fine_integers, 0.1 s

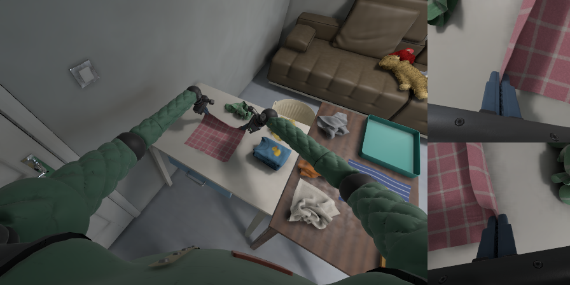R 902 -101 818, 29 51 -81, 90 -43 5, 2. L 1005 139 823, 27 -29 -92, -85 37 -37, 2. Base. Head 6 53. Camera 142 6 1688, 59 6 -81, 10 -100 0
90235,-10129,81765,-23031,-14826,-7947,199,100532,13884,82348,-16137,25350,-6080,177,0,0,0,985,9294

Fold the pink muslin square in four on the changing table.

90141,-10056,81866,-23060,-14856,-7921,550,100414,13942,82482,-16136,25348,-6085,9,-11,-10,0,982,9295
